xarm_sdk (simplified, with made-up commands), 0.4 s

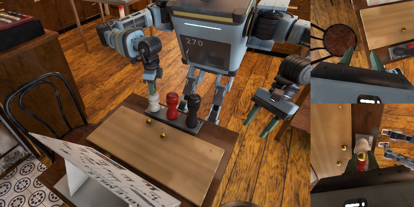R 444 -99 899, 0 0 -100, -95 -31 0, 31. L 503 337 946, 43 -21 -88, -43 -90 0, 50. Base. Camera 1007 301 1430, -61 -43 -66, -54 84 -5
right.set_servo_cartesian([444.3, -98.9, 898.9, 180.0, 0.0, -72.1])
right.set_gripper_position(242)
left.set_servo_cartesian([503.4, 336.7, 946.0, 180.0, -28.7, -25.8])
left.set_gripper_position(388)
base.move(0.0, 0.0, 0.0)

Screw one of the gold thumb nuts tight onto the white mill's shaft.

right.set_servo_cartesian([444.1, -98.7, 899.2, 180.0, 0.0, -21.1])
left.set_servo_cartesian([503.4, 336.7, 945.8, 180.0, -28.7, -25.8])
base.move(0.2, 0.1, 0.0)
